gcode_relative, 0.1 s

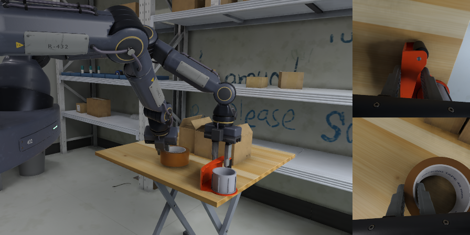R 469 323 607, 12 60 -79, 98 -20 -1, 19. L 652 185 617, 0 -1 -100, 73 -68 0, 31. Camera 426 -624 905, 9 98 -18, 100 -9 3

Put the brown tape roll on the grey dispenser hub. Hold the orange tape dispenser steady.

T1 G91 G1 X0.1 Y-0.1 Z7.1 A0.0 B0.0 C0.0 S0.0
T2 G91 G1 X0.0 Y0.0 Z0.0 A0.0 B0.0 C0.0 S0.0
